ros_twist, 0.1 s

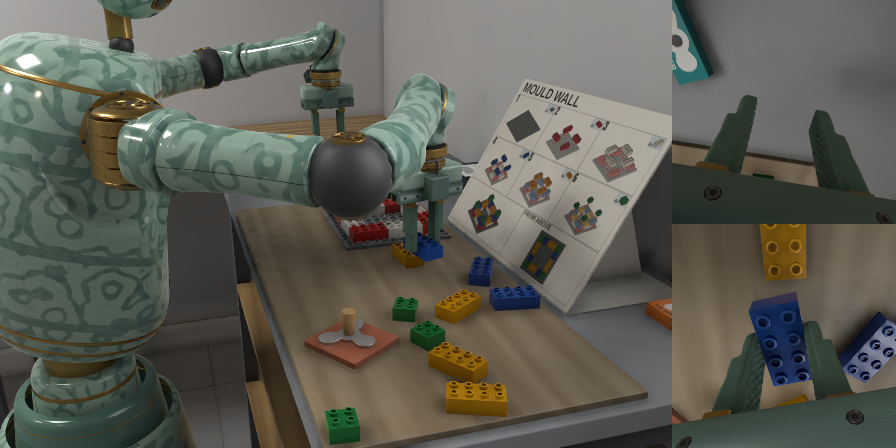R 525 -269 69, -1 0 -100, 99 10 -1, 30. L 575 283 112, 0 -1 -100, 99 -14 1, 41. Base. Camera 63 -1149 459, 32 88 -34, 93 -35 -3

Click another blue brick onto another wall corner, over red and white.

right_twist: {linear: {x: -0.035, y: 0.220, z: 0.042}, angular: {x: 0.03, y: -0.04, z: -0.27}}
right_gripper: {position: 0.001}
left_twist: {linear: {x: 0.000, y: 0.000, z: 0.000}, angular: {x: 0.00, y: 0.00, z: 0.00}}
left_gripper: {position: 0.041}
cmd_vel: {linear: {x: 0.000, y: 0.000}, angular: {z: 0.00}}
